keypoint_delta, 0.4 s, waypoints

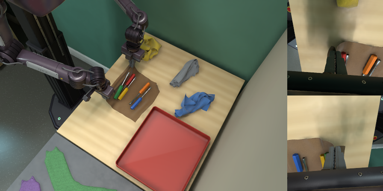R -163 1093 595, 6 99 9, -85 0 53, 2. L -38 1093 789, -6 99 -8, 85 1 -53, 2. Base. Camera 1957, 2 88 48, 100 -2 0

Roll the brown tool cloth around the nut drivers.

R508491495495500502503500497 L508491495495499503503499499 B500500500
